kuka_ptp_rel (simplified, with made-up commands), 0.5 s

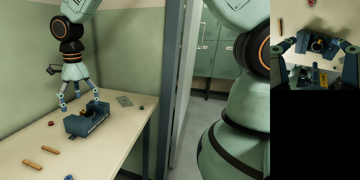R joints -19 31 99 -5 43 108, 470 168 104, 0 -1 -100, 7 -100 1, 106, tips 0 -64 147, 52 30 147, -52 30 147. Torso joints 271. Base. Camera -12 432 356, 59 -72 -38, -78 -63 -1

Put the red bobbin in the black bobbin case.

PTP_REL {A1 -1.83, A2 8.37, A3 -12.58, A4 0.19, A5 4.52, A6 -25.66}
GRIP(70.7)
SET_thumb({thumb_x 0.0, thumb_y 12.1, thumb_z 0.1})
SET_index({index_x -14.7, index_y -8.6, index_z -5.9})
SET_middle({middle_x 14.6, middle_y -8.5, middle_z -7.7})
